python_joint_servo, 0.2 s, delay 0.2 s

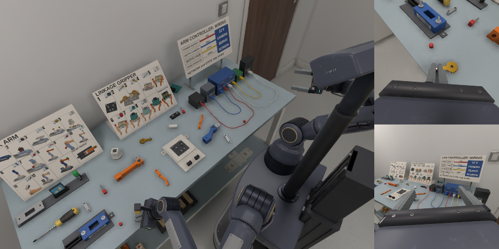R joints 15 -46 -64 122 42 76 62, 171 -420 298, 97 24 -7, 24 -97 7, 110. L joints 93 63 84 122 49 -64 77, 441 475 25, 58 38 -72, 56 -83 0, 5. Torso joints 499. Base. Camera 37 556 1007, 43 -49 -76, -80 -60 -6
right.servo_j([0.269, -0.802, -1.122, 2.138, 0.736, 1.331, 1.082])
right.gripper.move(0.110)
left.servo_j([1.629, 1.105, 1.462, 2.136, 0.848, -1.117, 1.339])
left.gripper.move(0.005)
torso.move(0.499)
base.move(0.000, 0.000, 0.000)

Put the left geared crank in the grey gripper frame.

left.servo_j([1.635, 1.061, 1.504, 2.139, 0.911, -1.118, 1.325])
left.gripper.move(0.000)
